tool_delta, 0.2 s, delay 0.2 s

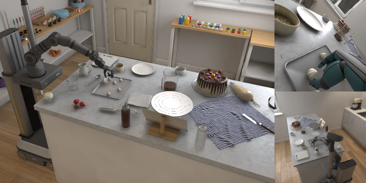R -214 1124 1833, 0 100 0, 100 0 -9, 21, tips 13 16 105, 13 63 106, 5 37 62. Base. Camera 1162, 1 57 82, 100 -1 0

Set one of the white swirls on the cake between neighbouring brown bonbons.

R501502520500500500499t500500500i500500500m500500500
